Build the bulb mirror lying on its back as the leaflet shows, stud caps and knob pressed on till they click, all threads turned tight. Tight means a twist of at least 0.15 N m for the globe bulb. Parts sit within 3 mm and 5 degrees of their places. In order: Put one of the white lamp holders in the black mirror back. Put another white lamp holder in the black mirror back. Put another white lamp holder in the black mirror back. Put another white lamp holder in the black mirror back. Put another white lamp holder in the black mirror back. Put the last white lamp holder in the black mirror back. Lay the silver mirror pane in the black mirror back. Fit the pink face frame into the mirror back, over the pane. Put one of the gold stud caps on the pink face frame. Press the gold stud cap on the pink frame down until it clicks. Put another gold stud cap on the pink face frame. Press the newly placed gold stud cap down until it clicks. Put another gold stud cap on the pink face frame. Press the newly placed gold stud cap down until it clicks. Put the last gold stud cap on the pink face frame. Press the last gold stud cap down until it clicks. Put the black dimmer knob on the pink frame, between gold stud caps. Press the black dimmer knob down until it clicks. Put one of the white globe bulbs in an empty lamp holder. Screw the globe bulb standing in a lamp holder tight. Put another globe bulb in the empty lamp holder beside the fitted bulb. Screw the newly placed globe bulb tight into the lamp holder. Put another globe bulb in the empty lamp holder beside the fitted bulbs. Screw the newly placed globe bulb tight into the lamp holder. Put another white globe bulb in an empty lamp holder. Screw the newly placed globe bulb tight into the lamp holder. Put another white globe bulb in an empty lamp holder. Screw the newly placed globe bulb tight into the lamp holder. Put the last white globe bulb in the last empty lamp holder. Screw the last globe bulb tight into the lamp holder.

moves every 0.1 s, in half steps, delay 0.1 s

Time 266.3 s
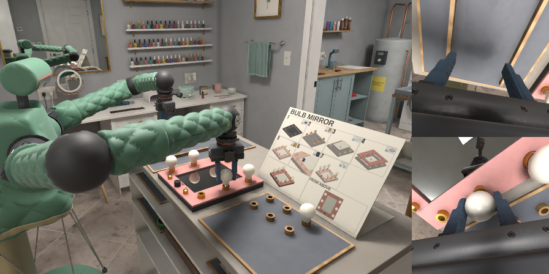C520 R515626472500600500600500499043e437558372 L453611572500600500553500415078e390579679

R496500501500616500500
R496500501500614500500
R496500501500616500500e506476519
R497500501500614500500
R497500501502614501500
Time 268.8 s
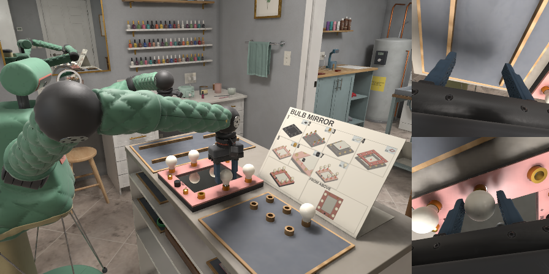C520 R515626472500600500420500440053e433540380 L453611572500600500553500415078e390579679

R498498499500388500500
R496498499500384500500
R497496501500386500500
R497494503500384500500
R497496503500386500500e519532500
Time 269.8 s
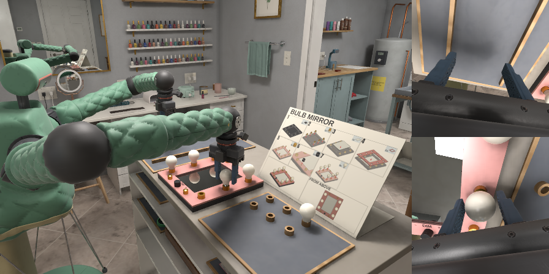C520 R515626472500600500592500460053e437557372 L453611572500600500553500415078e390579679

R497496501500388500500
R497498501500384500500e517520507
R497496501500384500500
R496498499498386499500
R497494501501386498500e513516504
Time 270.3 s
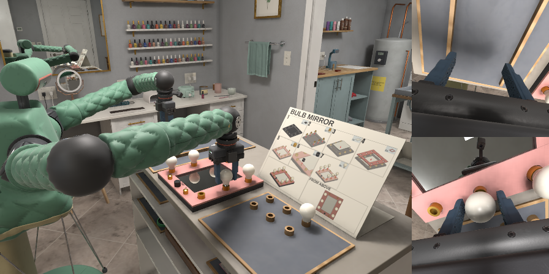C520 R515627471500600500581500558053e438561371 L453611572500600500553500415078e390579679

R497496501500384500500
R497498501500386500500
R497496501500386500500e513516506
R496496501500386500500
R496498501500386500500
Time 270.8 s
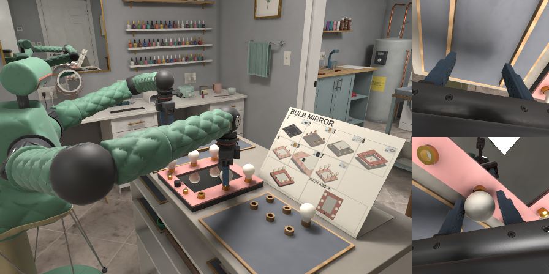C520 R515627471500600500490500600053e439566370 L453611572500600500553500415078e390579679

R497496501501392498500e513512506
R497496501500434500500
R497496501500472500500
R497496501
R497496501500500500485
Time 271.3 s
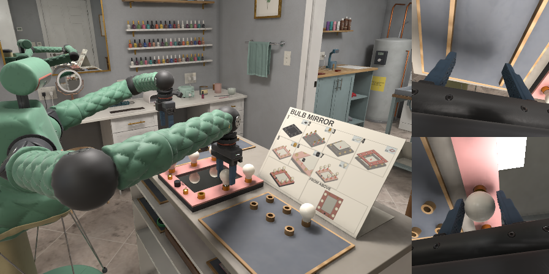C520 R515627472500600500442500581053e439567370 L453611572500600500553500415078e390579679

hold
hold
hold
hold
hold
R496498501500508500494
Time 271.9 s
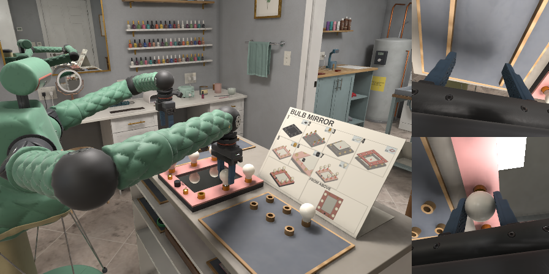C520 R515626472500600500442500581043e439567370 L453611572500600500553500415078e390579679

R496498501500548500500
R497498501500588500500
R497498501500612500500e506488513
R497498501500614500500
R496498501500616500500e506488513
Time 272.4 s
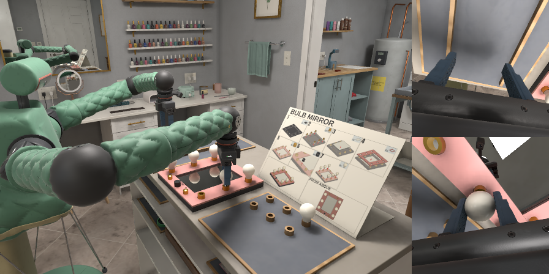C520 R515627472500600500512500599043e439565370 L453611572500600500553500415078e390579679

R496498501500614500500
R496498501500614500500e506486513
R497498501500616500500
R497498501499614502500
R497498501499614502500e507482517
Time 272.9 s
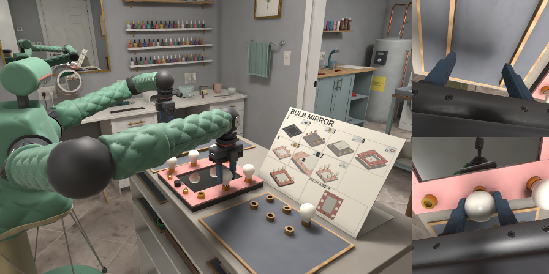C520 R515627472500600500592499539043e437560371 L453611572500600500553500415078e390579679

R496498501499614502500
R496498501500614500500
R496498501500616500500e507478517
R496498501499614502500
R495498503501616503500
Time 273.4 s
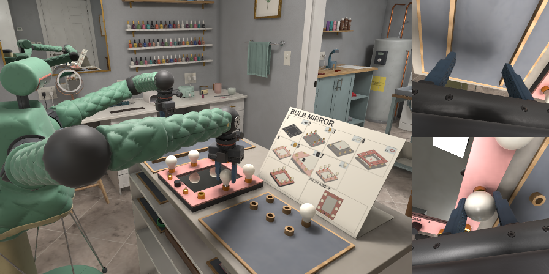C520 R515627471501600500580499440043e436555373 L453611572500600500553500415078e390579679

R495498503501616503500e506478521
R495498503502616501500
R497498503502614501500
R497498503502616501500e506474521
R497498503502614501500
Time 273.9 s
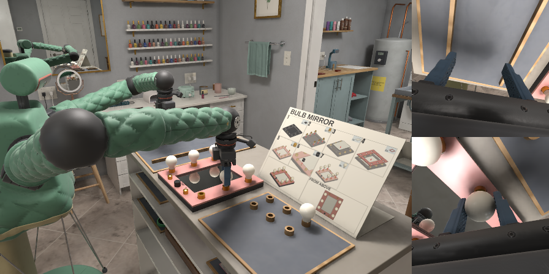C520 R515627471500600499487499401043e435548376 L453611572500600500553500415078e390579679

R497498503502614501500
R497498503503614499500
R497498501501616498500e502470526
R497498501501608498510
R497498501500568500500
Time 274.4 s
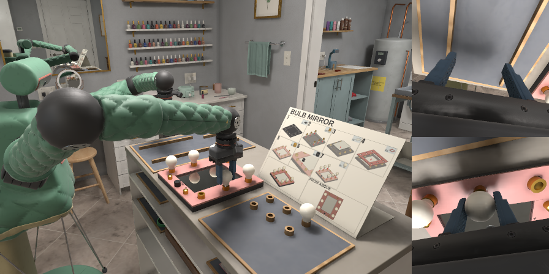C520 R515627472500600500409500458043e433539380 L453611572500600500553500415078e390579679

hold
R497496501501504498500
R497494501501500498500
hold
hold
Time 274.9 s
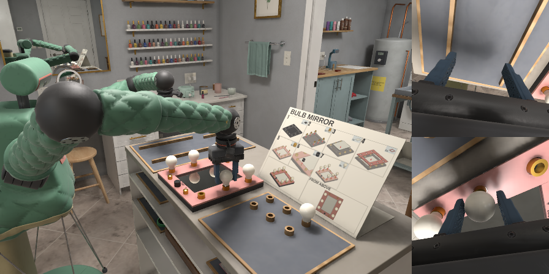C520 R515627472500600500405500470053e432538381 L453611572500600500553500415078e390579679

hold
R498496499500454500500
R498496499500406500500
R498498499500386500500
R497498501500386500500
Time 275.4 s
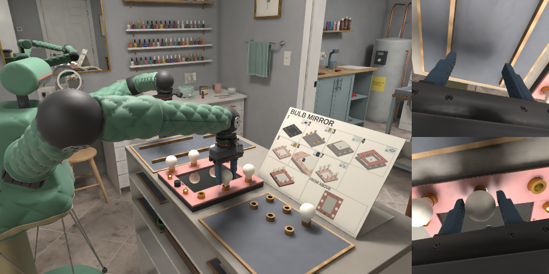C520 R515627472500600500434500425053e434543378 L453611572500600500553500415078e391579679

R497496501500386500500
R497496501500386500500e520538496
R496496501500388500500
R496498501500384500500
R497496501500384500500
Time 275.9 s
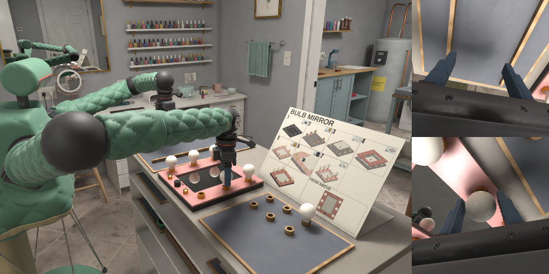C520 R515627472500600500531500405053e435552374 L453611572500600500553500415078e390579679

R497496501500384500500
R497496501500384500500e518526502
R497498501501388498500
R498498499501384498500
R496496501500382500500e515520505
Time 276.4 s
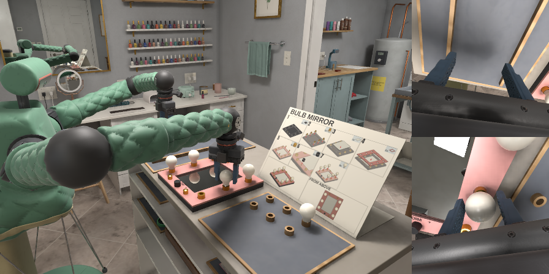C520 R515627472500600500598500479053e437558372 L453611572500600500553500415078e390579679

R496496501498386499500
R497496501500388500500
R497496501500386500500e513516504
R497496501500384500500
R497498501500388500500
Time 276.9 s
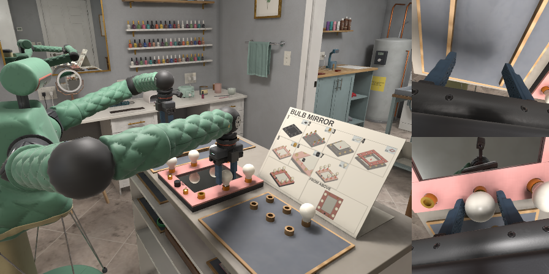C520 R515627472500600500567500575053e438563371 L453611572500600500553500415078e390579679

R497496501501386498500e513516506
R497496501501384498500
R496496499500386500500
R498496499500388500500e513514506
R497496501500392500500
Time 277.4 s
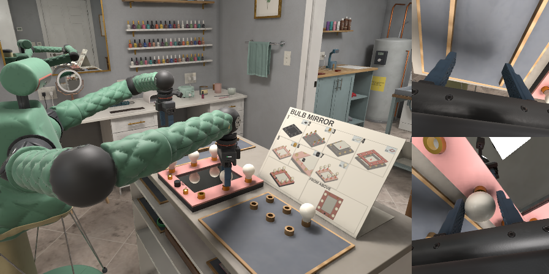C520 R515627471500600500470500595053e439567370 L453611572500600500553500415078e390579679

R497498501500430500500
hold
hold
R496496501500500500485
hold
R497496501
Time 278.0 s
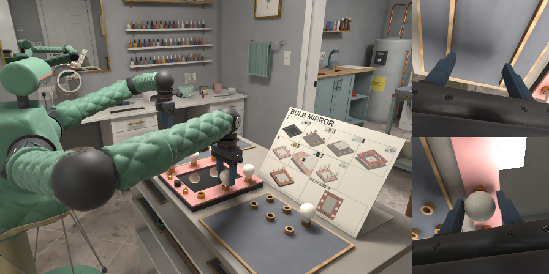C520 R515627471500600500442500581053e439567370 L453611572500600500553500415078e390579679

hold
R497496501500508500500
R497496501501548498500
R497496501499590497500e507490511
R497496501498610499500
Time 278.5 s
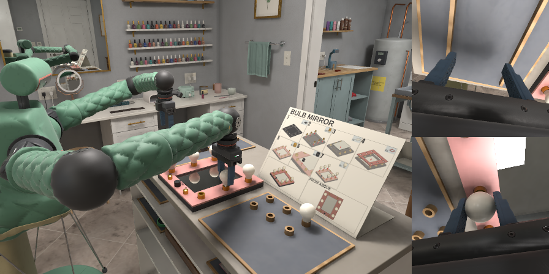C520 R515627472500600500461500592043e439566370 L453611572500600500553500415078e390579679

R497496501500614500500e508488513
R497496501500616500500
R497496501500614500500
R497496501500614500500e508484515
R497496501500616500500
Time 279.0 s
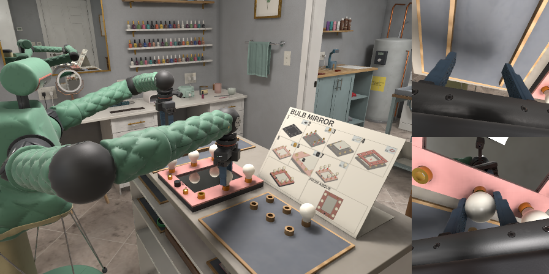C520 R515627472500600500560500580043e438563371 L453611572500600500553500415078e390579679

R496496501500616500500
R496496501500616500500e506484514
R496496501500616500500
R497496501501614503500
R497496501501614503500e507480517
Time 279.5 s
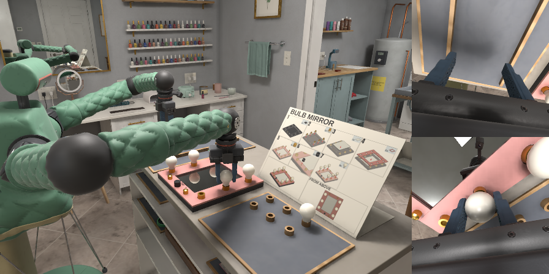C520 R515627472501600500599499488043e437558372 L453611572500600500553500415078e390579679

R496496501500616500500
R496496501500616500500
R496496501499614502500e506478519
R496496501501616503500
R497496503502614501500
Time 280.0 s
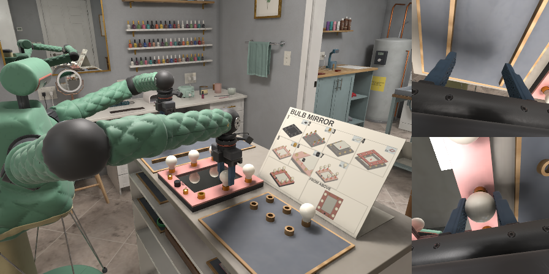C520 R515628471500600499539499408043e436552374 L453611572500600500553500415078e390579679

R497496503500612500500
R497496503500614500500e505472523
R497496501501614498500
R497496501503614499500
R497496501501614498500
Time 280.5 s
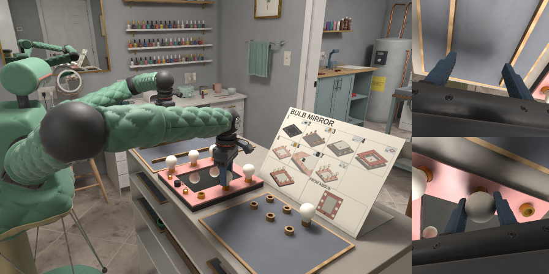C520 R515628471500600499440500420043e434544378 L453611572500600500553500415078e390579679

R497496501500608500510
R497496501500568500500
R497496501501524498500
R497496501501504498500
hold
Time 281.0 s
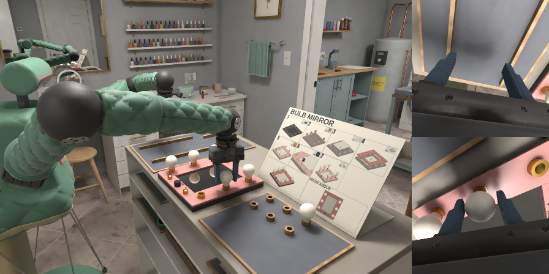C520 R515628472500600500405500470053e432538381 L453611572500600500553500415078e390579679

hold
hold
R496496501500454500500e517524499
R496496501500408500500
R498498499500388500500
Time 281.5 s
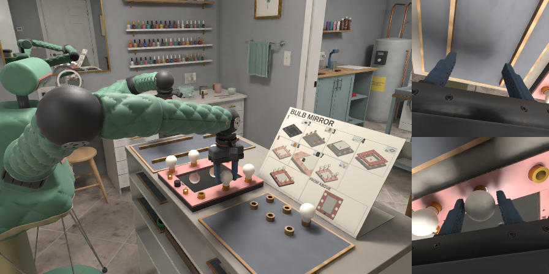C520 R515628472500600500419500441053e433542378 L453611572500600500553500415078e390579679

R498496499500384500500
R497496501498386499500
R497496501500384500500e520536496
R497496501500386500500
R498498499500388500500
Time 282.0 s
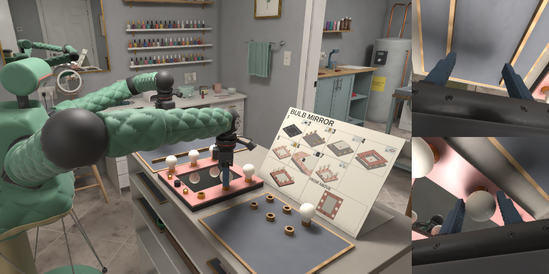C520 R515628472500600500511500401053e435551374 L453611572500600500553500415078e390579679

R496496501500386500500
R496496501500386500500e516526501
R497496501500382500500
R497498501500386500500
R497496501500386500500e516520503
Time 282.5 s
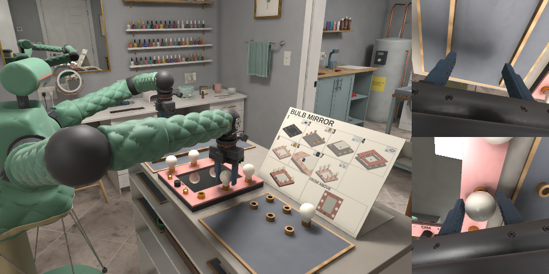C520 R515628472500600500591500459053e437557373 L453611572500600500553500415078e390579679

R496496501500384500500
R497496501501388498500
R497498501501386498500e513520504
R497496501500384500500
R498496499500384500500
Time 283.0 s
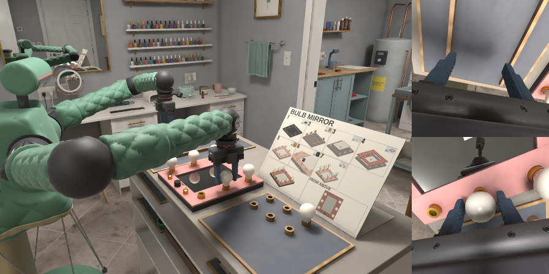C520 R515628472500600500581500558053e438563371 L453611572500600500553500415078e390579679

R497494501500384500500
R496496501500388500500e513514506
R497496501500386500500
R498498499501392498500
R497496501501430498500e511510506
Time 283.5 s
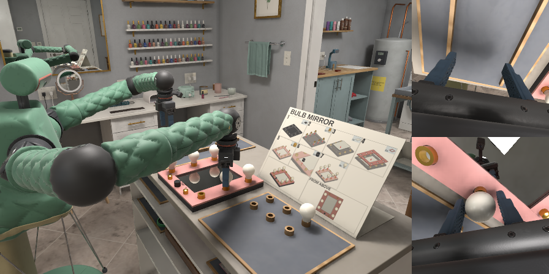C520 R515628472500600500492500600053e439566370 L453611572500600500553500415078e390579679

hold
hold
R497496501500500500485
hold
hold
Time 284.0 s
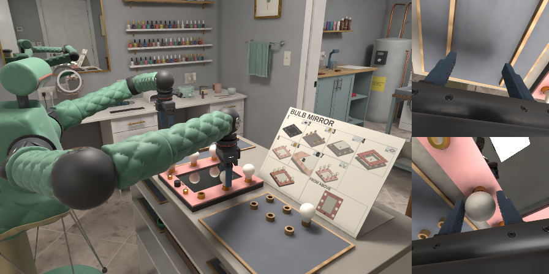C520 R515628472500600500480500598043e439567370 L453611572500600500553500415078e390579679

hold
R497498501500508500500
R497498501500548500500
R497498501500590500500
R497498501498610499500e506486513
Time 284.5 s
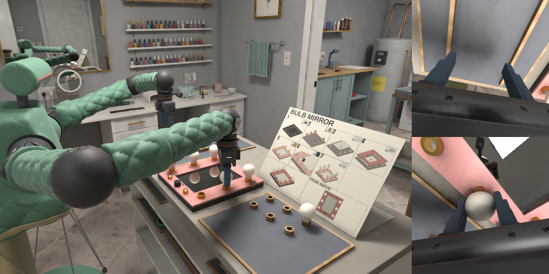C520 R515628472500600501514499599043e439565370 L453611572500600500553500415078e390579679

R497498501498612499500
R497498501500616500500
R498498499500614500500e506486513
R496498499500616500500
R496498501500614500500
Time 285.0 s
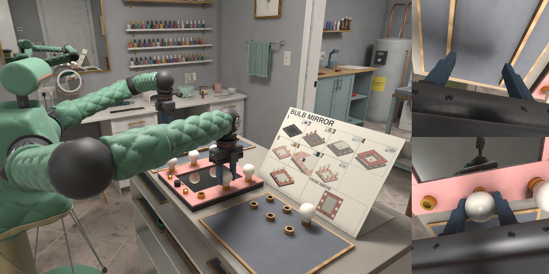C520 R515628472500600500592500539043e438562371 L453611572500600500553500415078e390579679

R496498501500614500500e507482517
R497498501500614500500
R497498501500616500500
R497498501500614500500e507480517
R496498501500616500500
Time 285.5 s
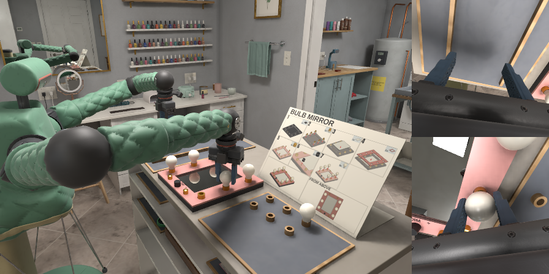C520 R515628472501600500580499440043e437556373 L453611572500600500553500415078e390579679

R496498501502614501500
R496498501502614501500e505478518
R497498501500616500500
R497498501500612500500
R497498503500614500500e505474523
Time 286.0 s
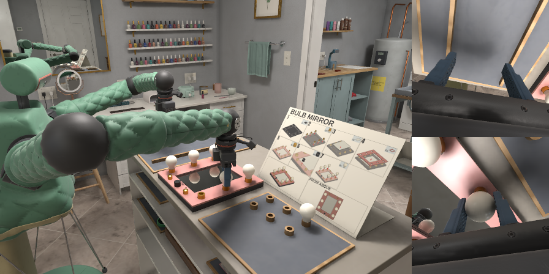C520 R515628471500600500488500401043e435549376 L453611572500600500553500415078e390579679

R497498501502614501500
R497498501502614501500
R497498503500616500500
R497496503499612497500
R497496501501570498500e506482521
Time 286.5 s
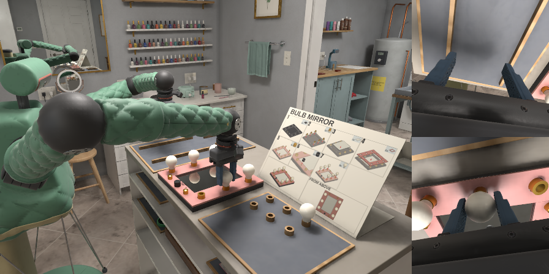C520 R515628472500600500410500457044e433540380 L453611572500600500553500415078e390579679

R497496501500530500500
R498496499500508500500
hold
R497496501500502500517
hold
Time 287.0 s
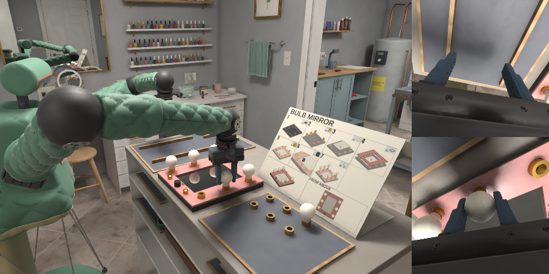C520 R515628472500600500405500468043e433540380 L453611572500600500553500415078e390579679

hold
hold
R496492501
R496470501
R498446499
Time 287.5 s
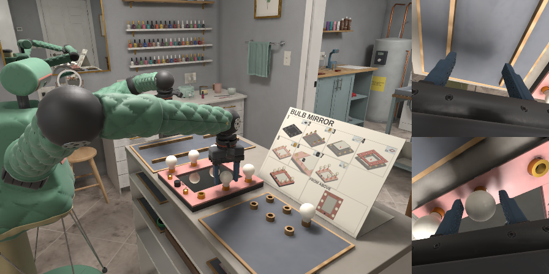C520 R515626472500600500405500469060e432539380 L453611572500600500553500415078e390579679

R506428496500494500500
R513426487500484500500
R526448479500474500500
R535472471500466500500
R540490467500462500500
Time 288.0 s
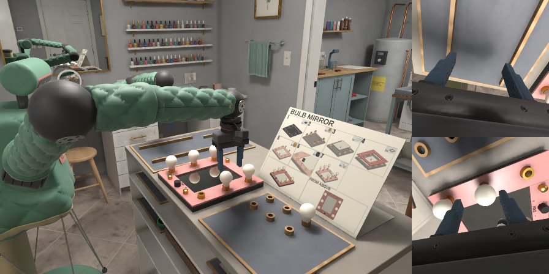C520 R520612467499600500412500453060e431538379 L453611572500600500553500415078e390579679

R540496469501462498500
R538500468499462497500
R537498470498462499500
R537498470500462500500
R538500468500462500500
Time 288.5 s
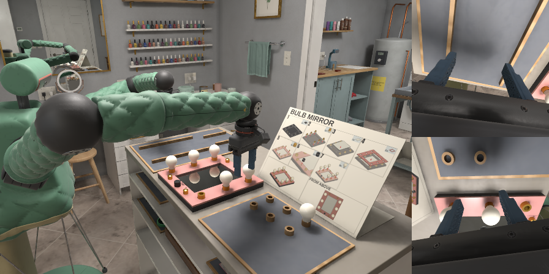C520 R531613459500600500433500426060e434544378 L453611572500600500553500415078e390579679

R538500466500462500500
R540500469498462499500
R540498469499462497500
R537500470501462498500
R538498468500462500500e527524513
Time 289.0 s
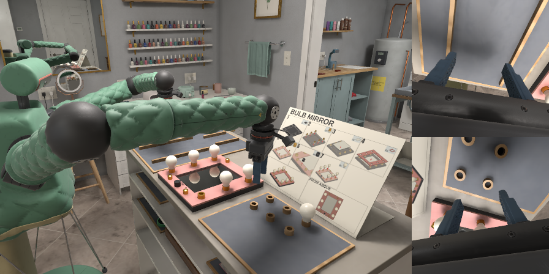C520 R542614450500600500463500407060e437548378 L453611572500600500553500415078e390579679

R538500468500462500500
R538500468500462500500
R540498469499462497500
R537496470499462497500
R537498470500462500500
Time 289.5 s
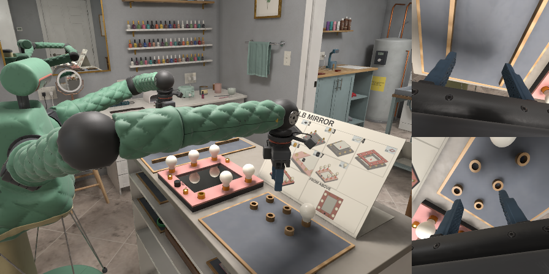C520 R553614441500600500497500400060e441552379 L453611572500600500553500415078e390579679

R538500468500462500500
R540500469500462500500
R537498470499462497500
R538500468499462497500
R538500468500462500500
